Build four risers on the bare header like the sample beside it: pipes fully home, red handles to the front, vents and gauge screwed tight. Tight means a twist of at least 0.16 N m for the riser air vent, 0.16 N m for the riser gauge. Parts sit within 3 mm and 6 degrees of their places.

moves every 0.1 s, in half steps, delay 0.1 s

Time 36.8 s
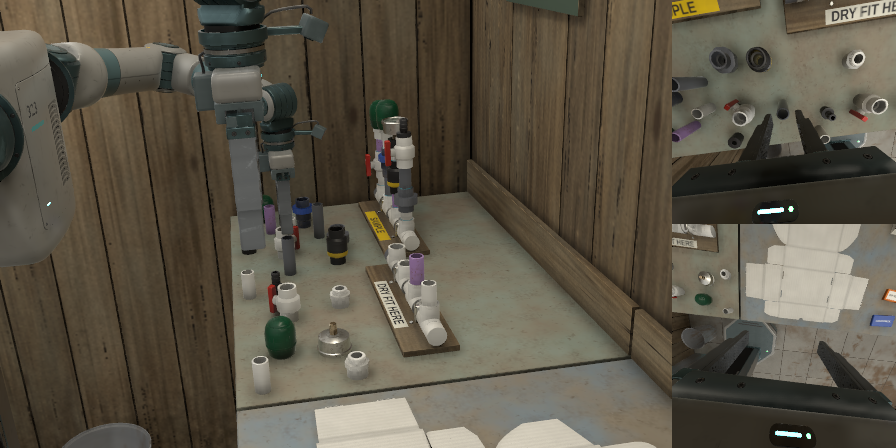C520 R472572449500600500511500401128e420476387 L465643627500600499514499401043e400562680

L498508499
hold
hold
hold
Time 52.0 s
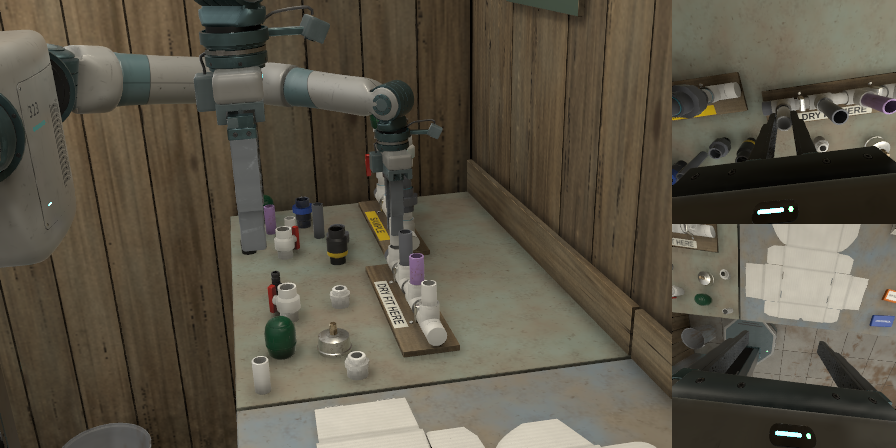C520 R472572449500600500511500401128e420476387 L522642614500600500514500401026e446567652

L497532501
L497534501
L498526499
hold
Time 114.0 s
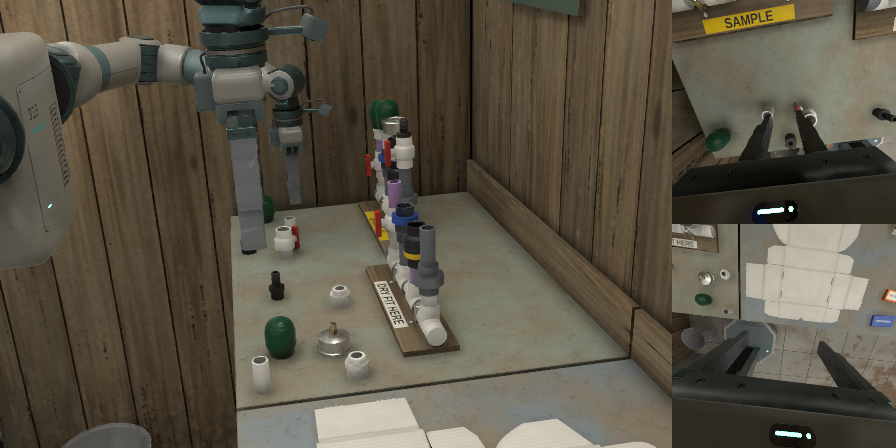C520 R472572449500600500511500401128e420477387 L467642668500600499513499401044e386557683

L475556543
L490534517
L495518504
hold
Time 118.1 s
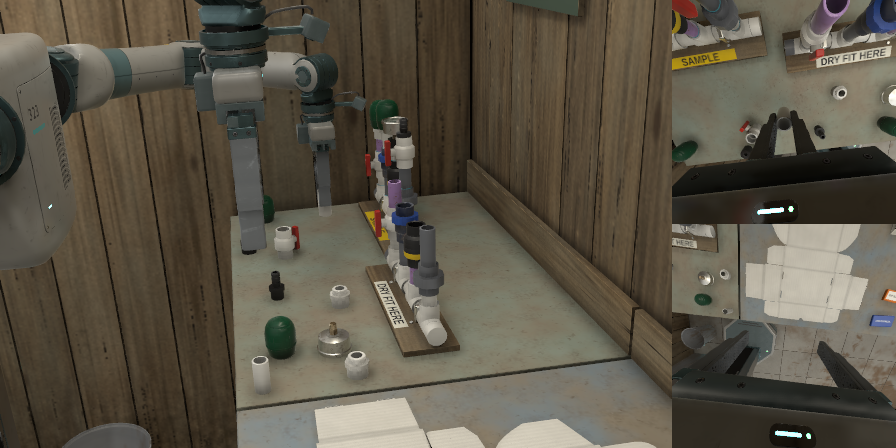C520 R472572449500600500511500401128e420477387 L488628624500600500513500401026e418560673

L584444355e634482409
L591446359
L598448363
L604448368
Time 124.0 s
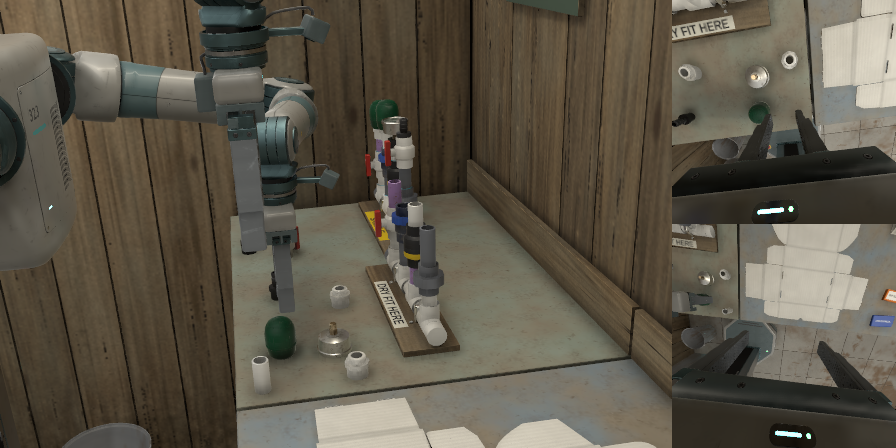C520 R472572448500600500511500401128e419477387 L470638525500600500513500401044e470573611

L436574442
L462556469
L484534488
L495520497
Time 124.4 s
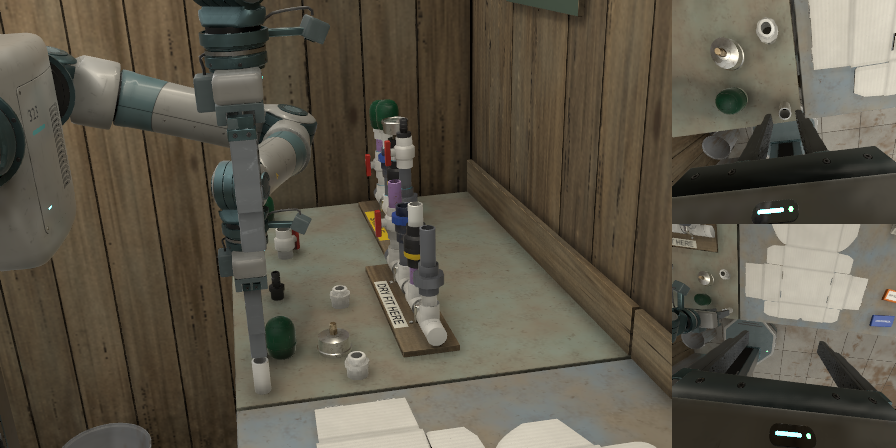C520 R472572448500600500511500401128e419477387 L460650515500600500513500401044e470584600

hold
hold
hold
hold
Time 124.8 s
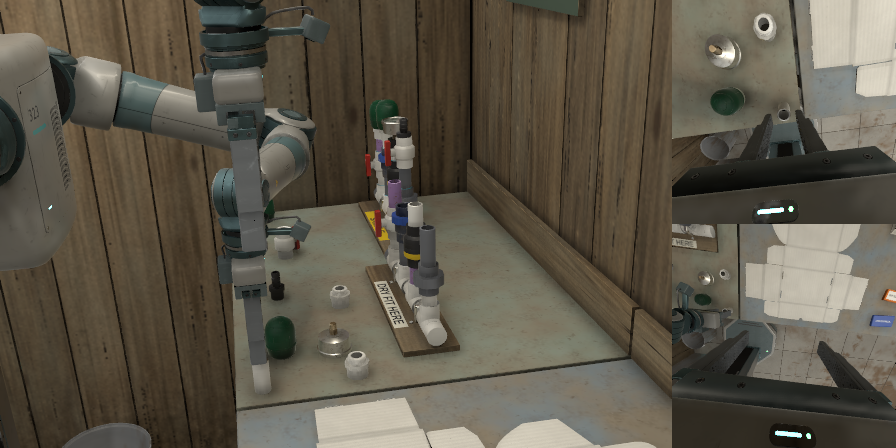C520 R472572448500600500511500401128e419477387 L460652515500600500513500401044e470586599

hold
hold
L496520502
L496540502
L496554502
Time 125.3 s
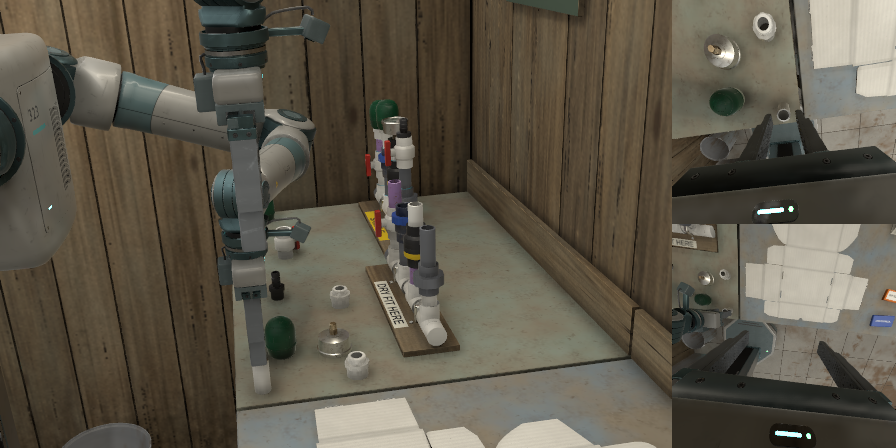C520 R472572448500600500511500401128e419477387 L460653515500600500513500401044e470586599

L499552502e490524501
L499538502
L499520502500500500500
hold
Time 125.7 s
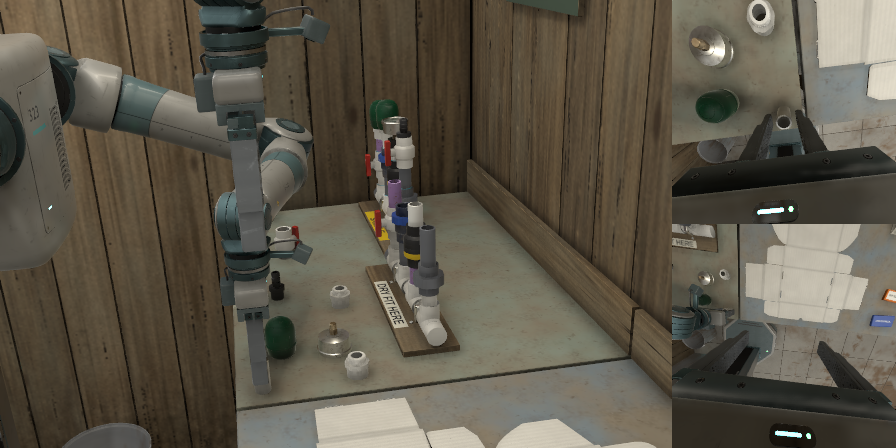C520 R472572448500600500511500401128e419477387 L460661515500600500513500401044e468591599

hold
L497498501
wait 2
L497498501500500500460
L499498502500500500460
L499498502500500500460
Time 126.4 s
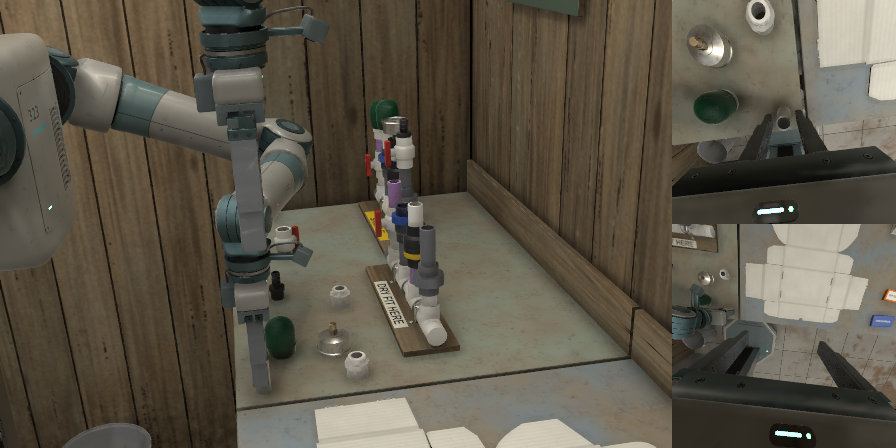C520 R472572448500600500511500401128e419477387 L460662515500600500513500401044e468591599

L499498502500500500490
L501494503500500500490
L506466510500500500490
L517438523
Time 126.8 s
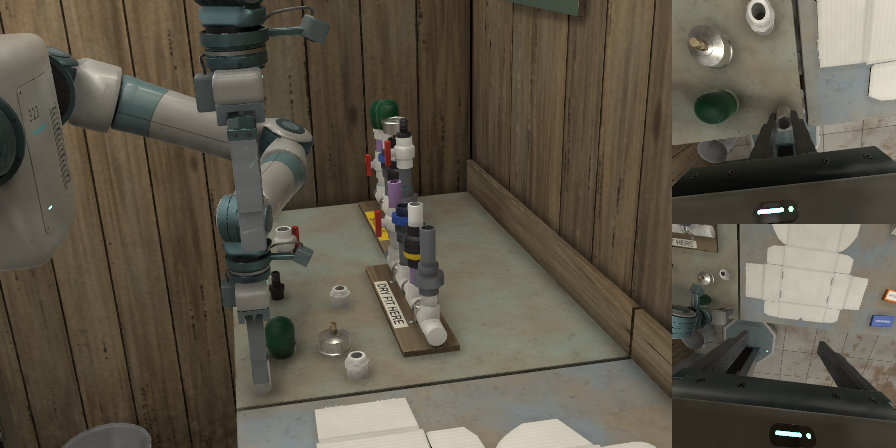C520 R472572448500600500511500401128e419477387 L460661515500600500513500401026e468591599

L542418552
L562418580
L582420603
L588426611
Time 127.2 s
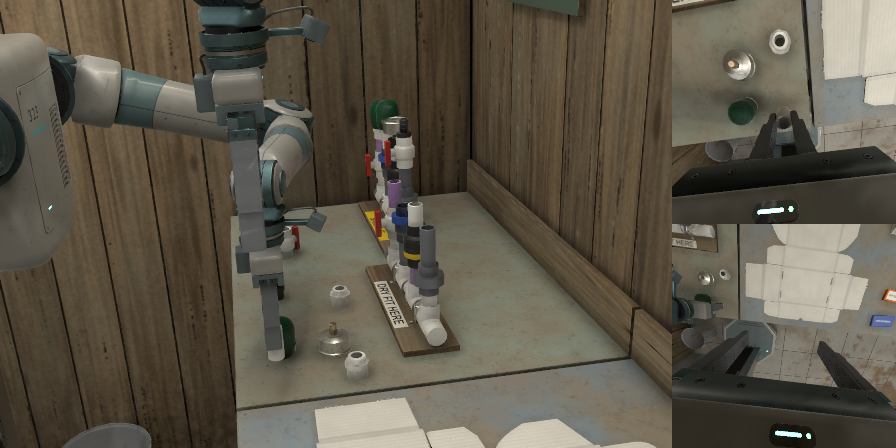C520 R472572448500600500511500401128e419477387 L467649524500600500513500401026e469583606

L592428613
L593428614e474430593
L593428614
L593428614
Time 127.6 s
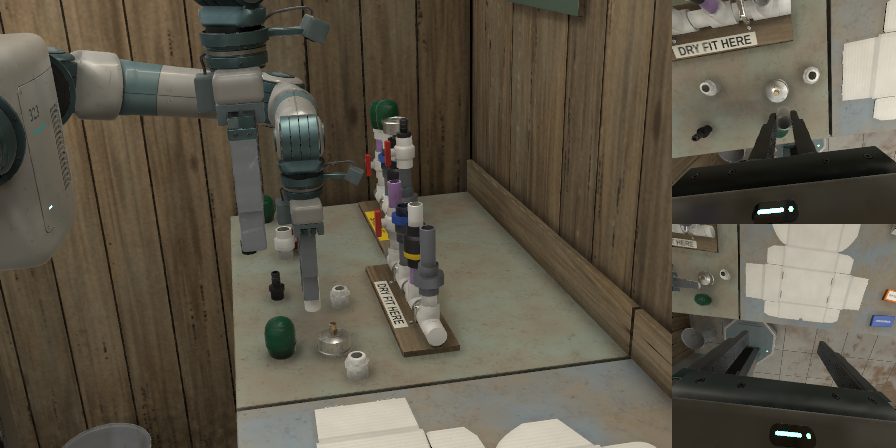C520 R472572448500600500511500401128e419477387 L483637542499600500513500401026e466572623

L593428614
L593428616
L593428616
L591430615
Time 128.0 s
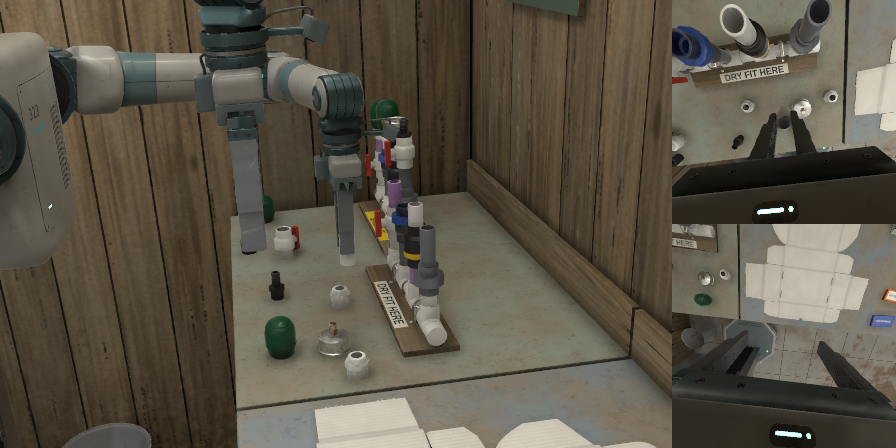C520 R472572448500600500511500401128e419477387 L499626561499600500513500401026e461562635

L592428613
L592430613
L593432611e492454514
L587442606
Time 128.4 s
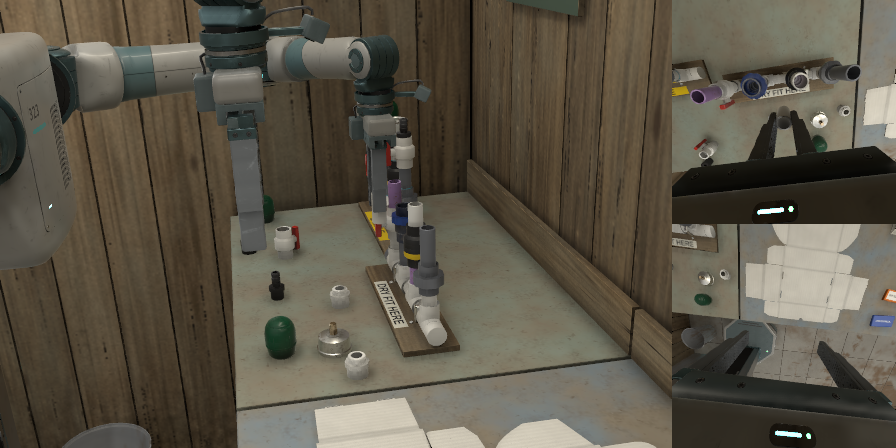C520 R472572449500600500511500401128e419477387 L514614579499600500513500401026e457555641

L563468578
L536496549
L515512522
L504514509501500498500
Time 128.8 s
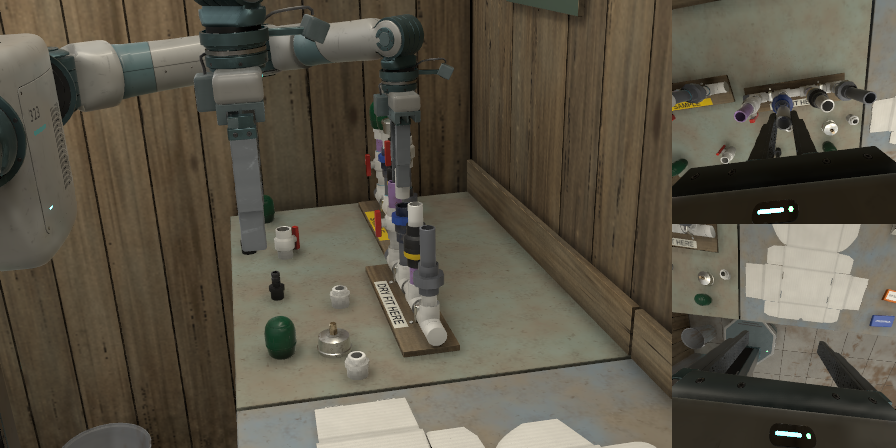C520 R472572449500600500511500401128e419477387 L524610592499600500513500401026e457551642

hold
hold
L498500499
hold
hold
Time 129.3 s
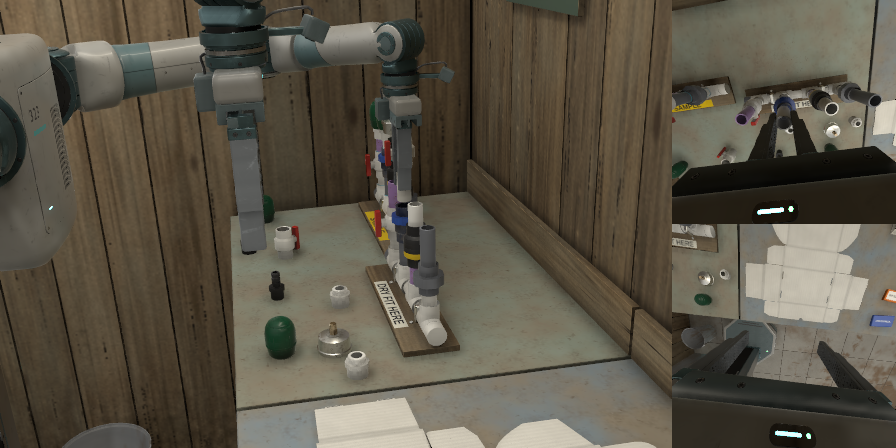C520 R472572449500600500511500401128e419477387 L525611593499600500513500401026e456552643

hold
hold
L497498498
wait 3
L498504499
L498512499
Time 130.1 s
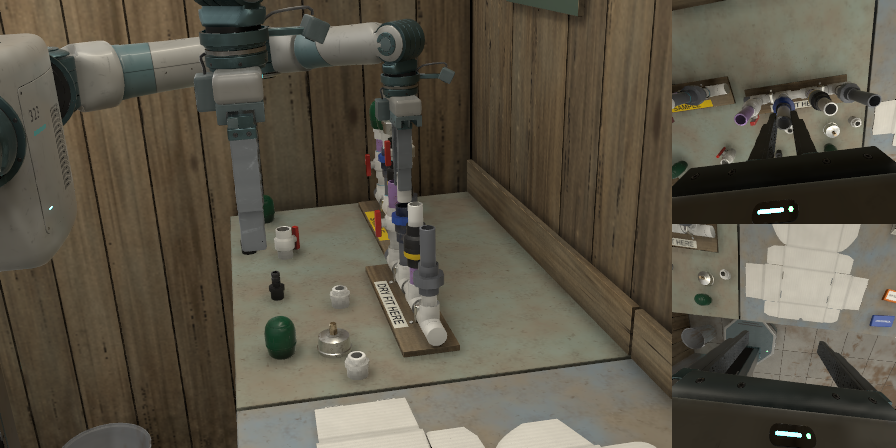C520 R472572449500600500511500401128e419477387 L525611592499600500513500401026e456552642

L497522501
L497528501
L497534501
L497534501
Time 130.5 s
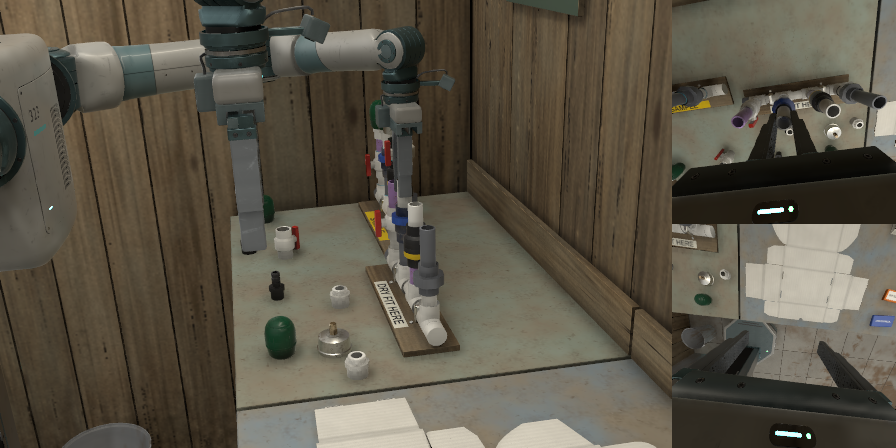C520 R472572449500600500511500401128e419477387 L525615592499600500513500401026e456553642

L497524501
hold
hold
hold
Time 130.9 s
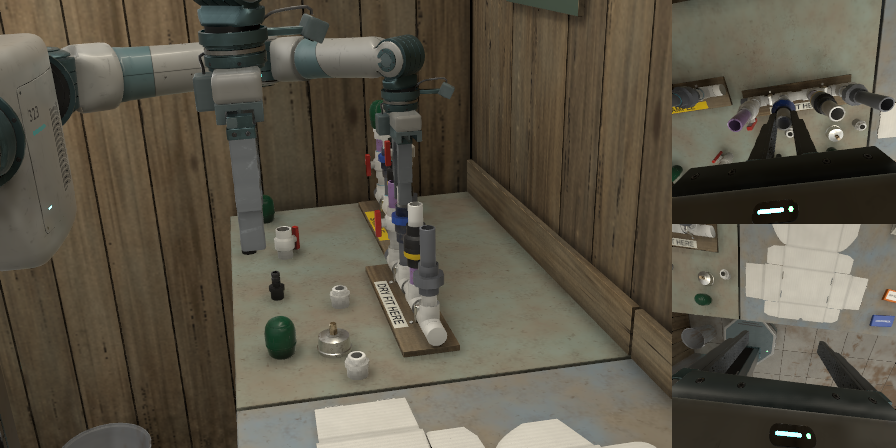C520 R472572449500600500511500401128e419477387 L525618592500600500513500401026e456555642

hold
L497502501498500499530
L497498501
hold
L498490499
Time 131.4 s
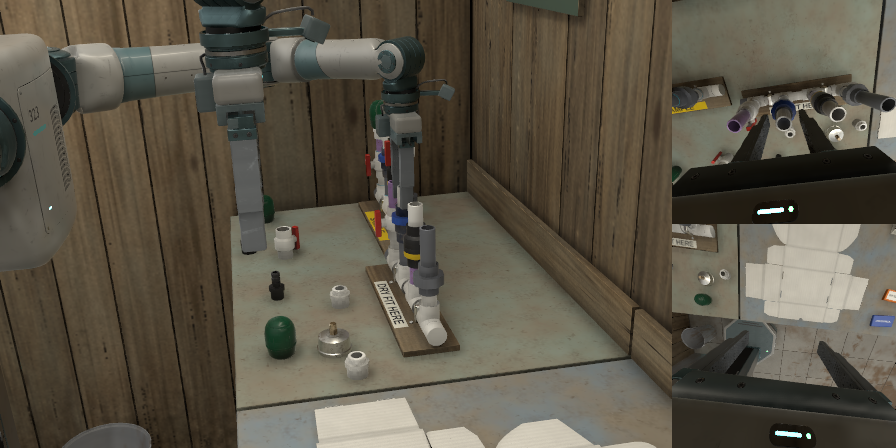C520 R472572449500600500511500401128e419477387 L525619592499600500513500401056e456556643

L498488499
L494488499
L474496497
L448512493
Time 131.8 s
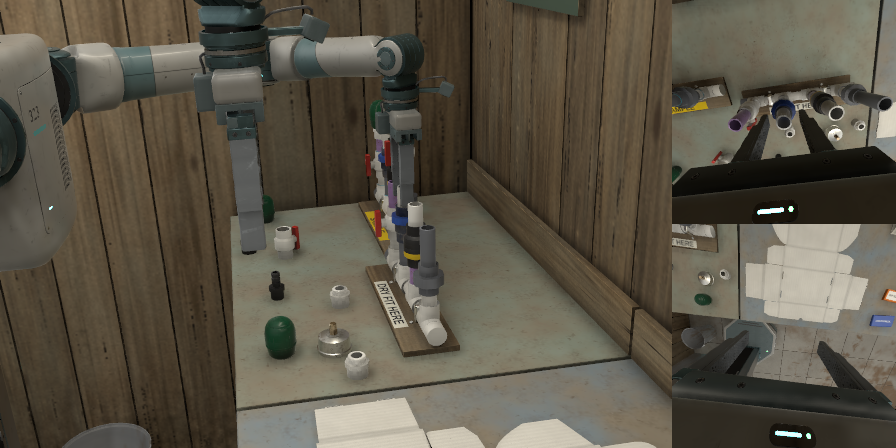C520 R472572449500600500511500401128e419477387 L525617592500600500513500401056e456555643

L416550489e467526537
L395588486e456546544
L381618482e453562542
L379628481500500500500e454566536
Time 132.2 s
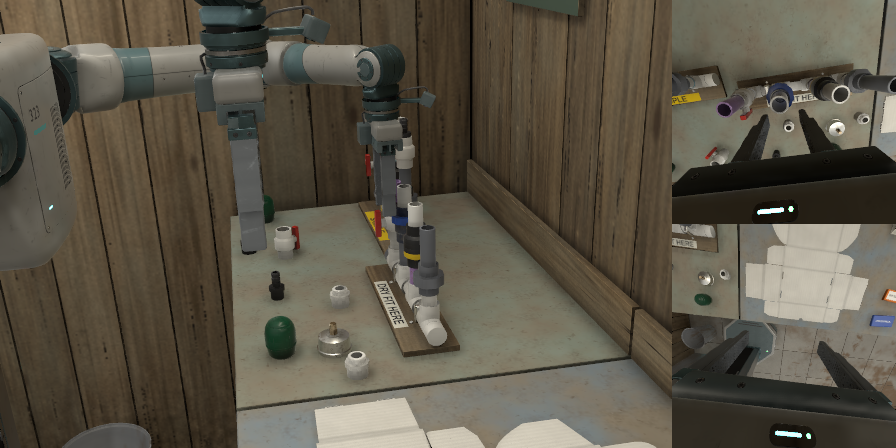C520 R472572449500600500511500401128e419477387 L514624590500600500513500401056e451559648

L390634483
L406634483
L435608488
L465576493
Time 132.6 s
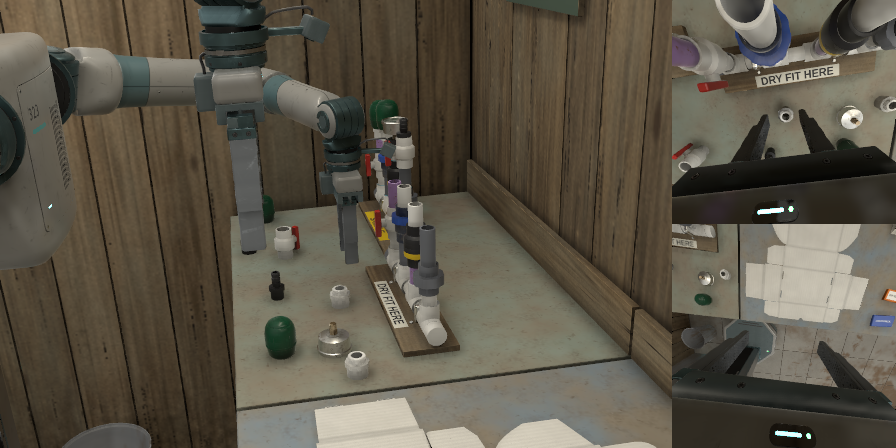C520 R472572449500600500511500401128e419477387 L496646587501600500513500401056e443570654

L485542498
L493522500
hold
hold
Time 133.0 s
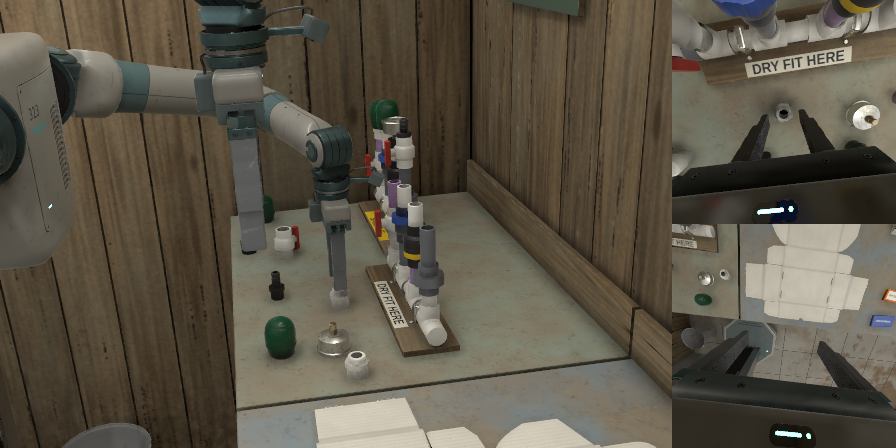C520 R472572449500600500511500401128e420477387 L492656587500600500513500401056e441575654

hold
L500518500
L500538500
L498552499
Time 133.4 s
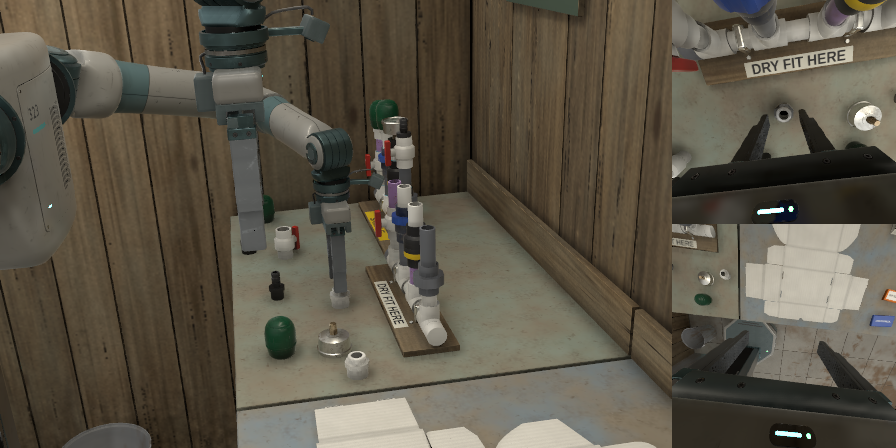C520 R472572449500600500511500401128e420477387 L492658587500600500513500401056e441576654

L497552501
L498536499
hold
hold
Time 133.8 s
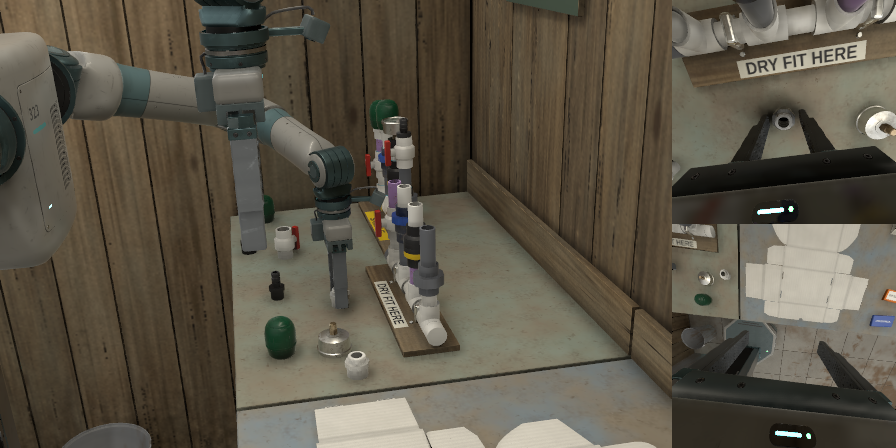C520 R472572449500600500511500401128e420477387 L492666587500600500513500401056e441580653

hold
hold
L497498501500500500460
L497498501500500500460
L497498501500500500462
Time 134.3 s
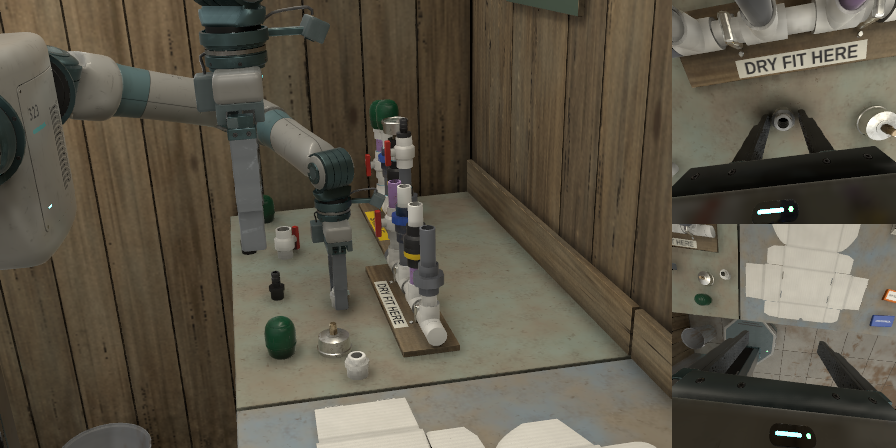C520 R472572449500600500511500401128e420477387 L492666586500600500513500401039e441581653

hold
L499478502
L500444507e504468509
L502404520e500444521
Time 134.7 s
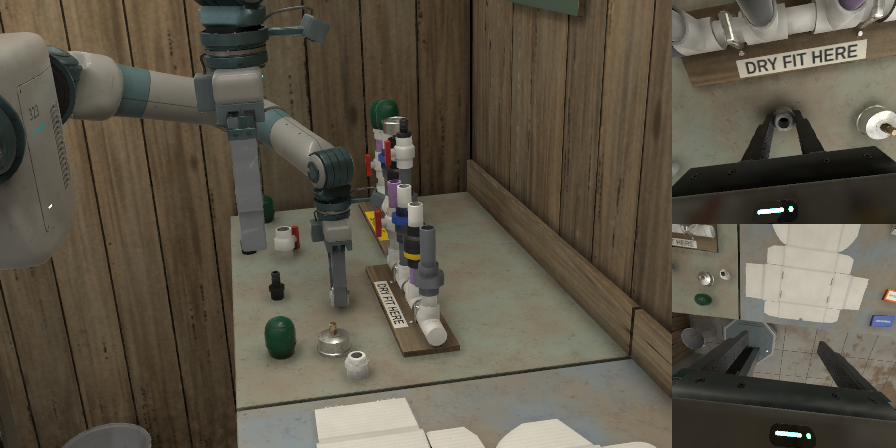C520 R472572449500600500511500401128e420477387 L492665587500600500513500401038e441581653

L505372540
L507354555
L509346565
L517348567
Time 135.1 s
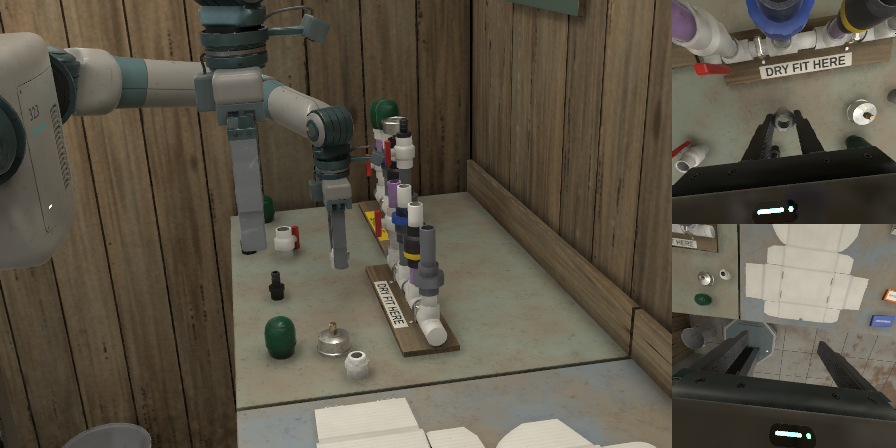C520 R472572449500600500511500401128e419477387 L493644593501600500513500401038e439570658

L532352569
L559362566e508430502
L586380563e528438484
L610400557e544446468
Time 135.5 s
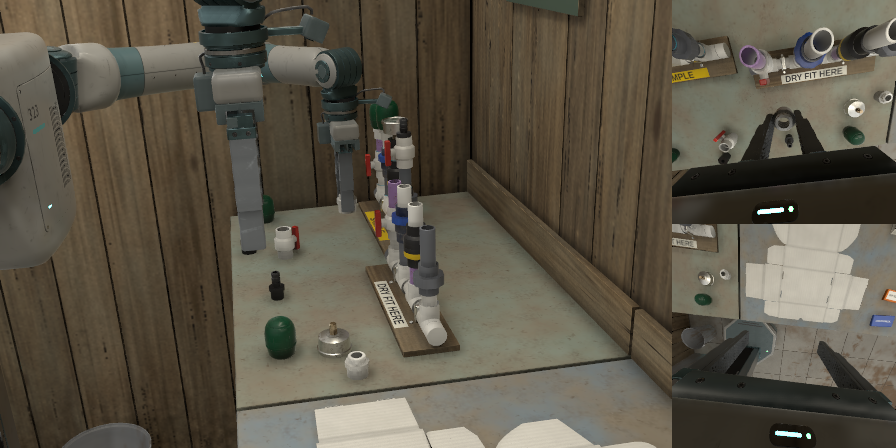C520 R472572449500600500511500401128e420477387 L500621604500600500513500401038e436558662

L626420554
L611448543
L578482529
L539506516
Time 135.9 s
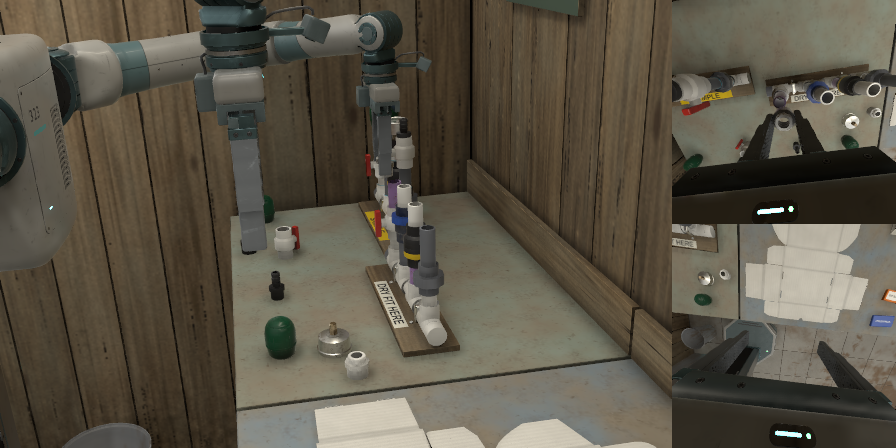C520 R472572449500600500511500401128e419477387 L519608613499600499513499401038e444550656

L515514506
L502512504
hold
hold
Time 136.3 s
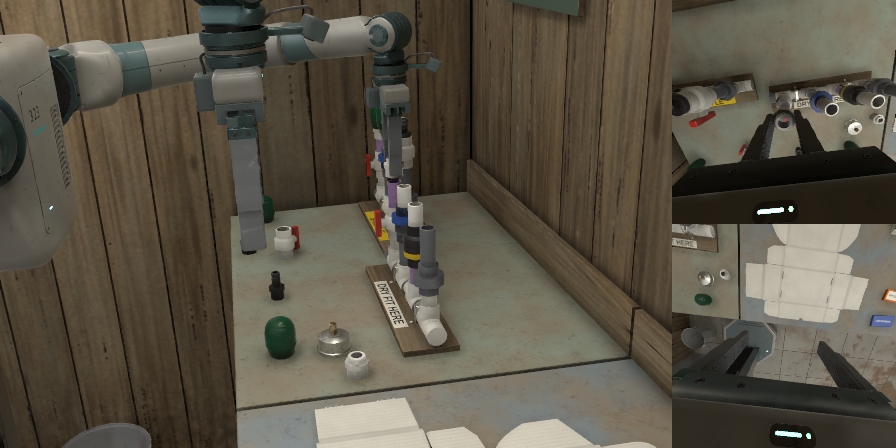C520 R472572449500600500511500401128e419477387 L522610614500600500513500401038e447551654

hold
L498498499
hold
L498498499
L498504499
L497510498
L497520498
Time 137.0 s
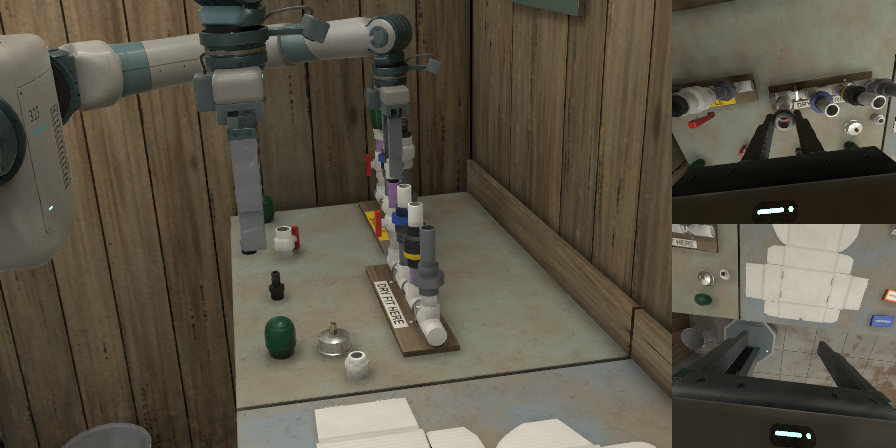C520 R472572449500600500511500401128e419477387 L522611614500600500513500401038e447551654

L497528501
L497534501
L497534501
L497524501
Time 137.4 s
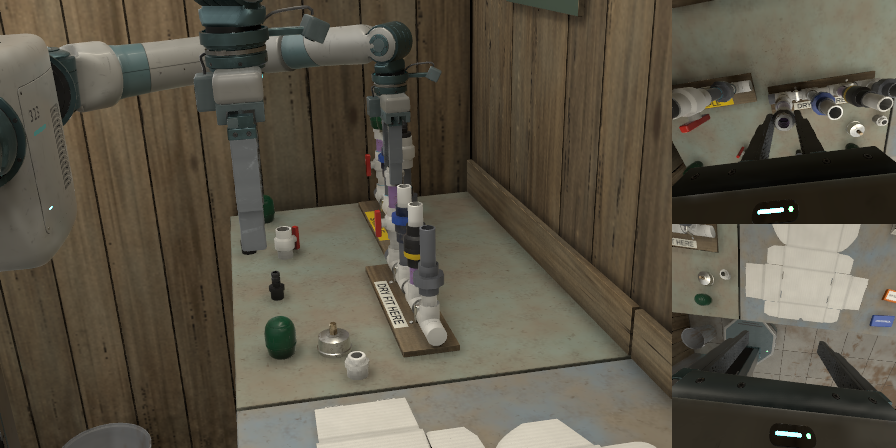C520 R472572449500600500511500401128e419477387 L522615614500600500513500401038e446554654

hold
hold
hold
hold
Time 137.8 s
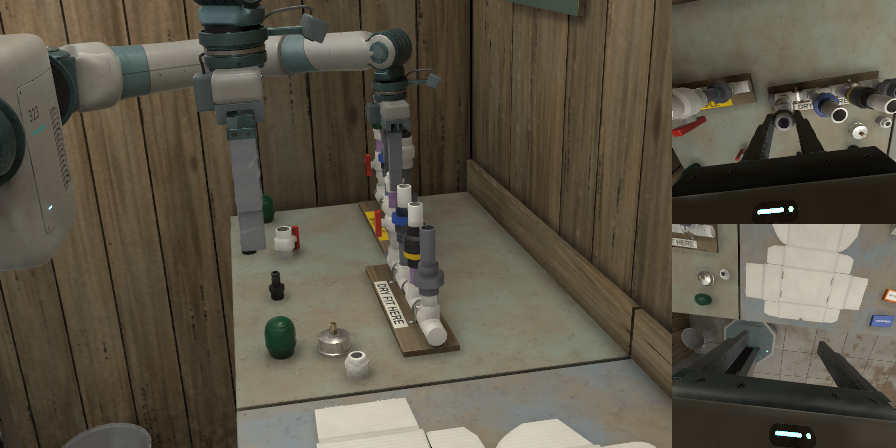C520 R472572449500600500511500401128e419477387 L522618614500600500513500401038e446555654

L498502499500500500513
L498498499
L498494499
L498488499
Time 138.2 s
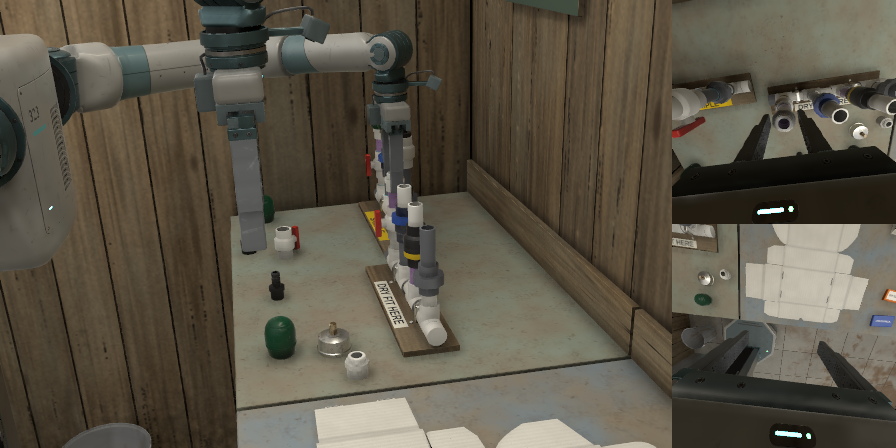C520 R472572449500600500511500401128e419477387 L522618614500600500513500401051e446555654

L496488500
L496480500
L492456502
L485428505498504499500
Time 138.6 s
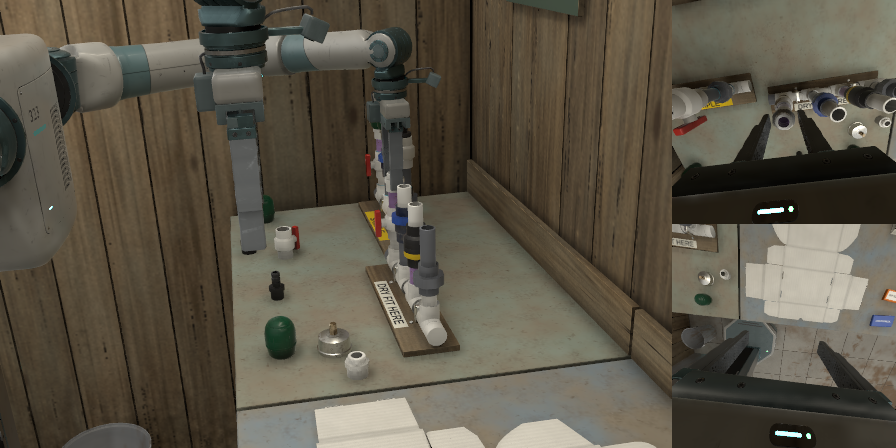C520 R472572449500600500511500401128e419477387 L522617614500600500513500401051e446554654

L460422514498528499500e479464525
L434438522500558500500e456472539
L403478532500590500500e432488558
L385518542500612500500
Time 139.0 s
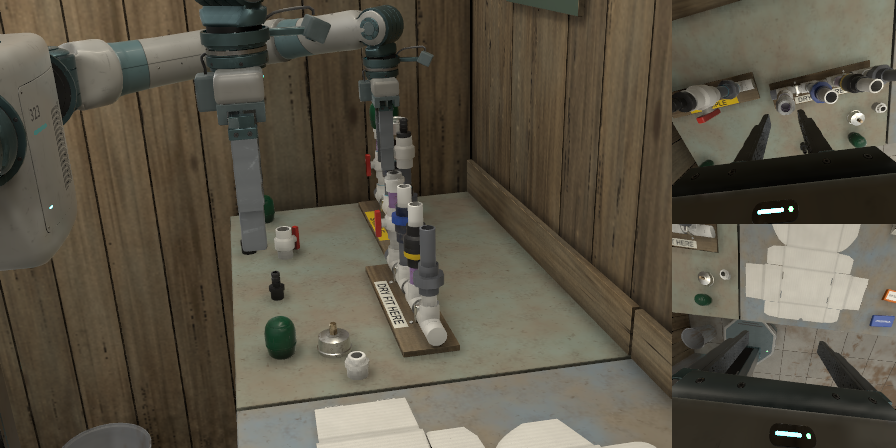C520 R472572449500600500511500401128e419477387 L517606616501600500500500400051e442549657

L376548551500620500500
L375566557500624500500
L381576563502626501500
L389580565501630503500
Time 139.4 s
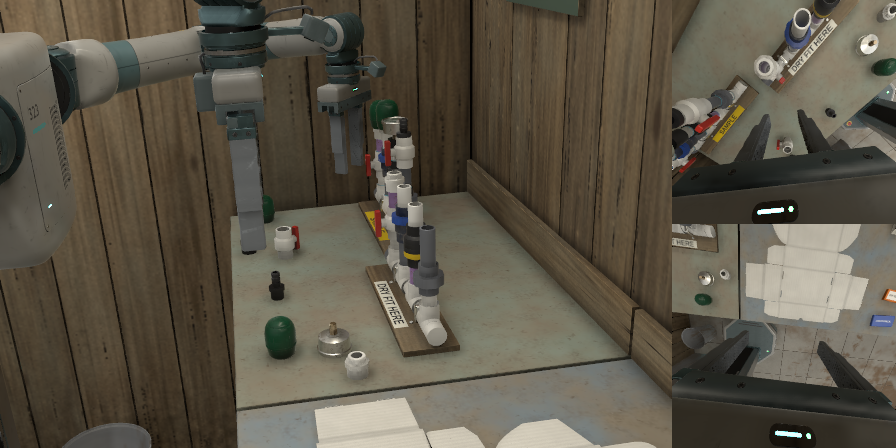C520 R472572449500600500511500401128e420477387 L498611623501600500439501420051e426552669

L395584569501630503500e389516549
L400586574499630502500
L402588577500628500500
L401590579500628500500
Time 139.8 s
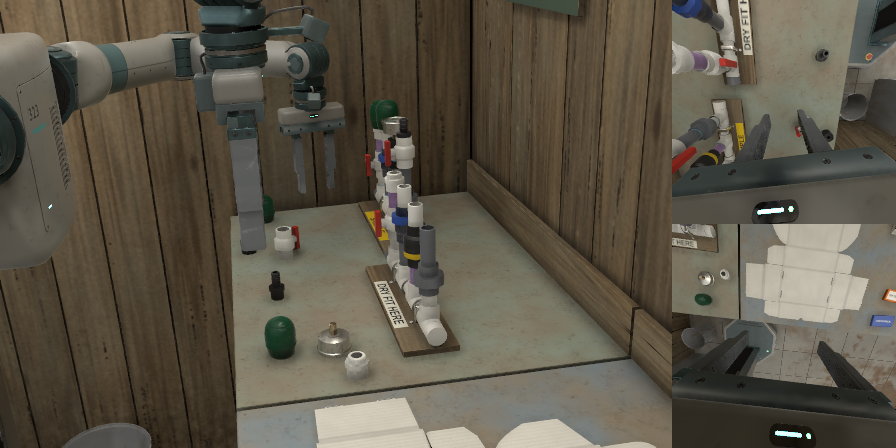C520 R472572449500600500511500401128e420477387 L481625635500600500402500482051e407556678

L407588573500620500500
L419584564500608500500
L442570545500578500500
L464554526
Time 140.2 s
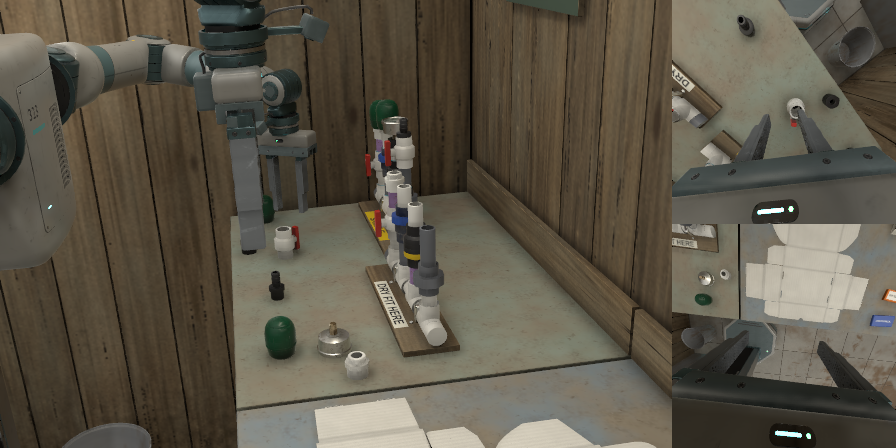C520 R472572449500600500511500401128e420477387 L466640647500600500413500549051e390557683

L484536512
L494522503
hold
hold
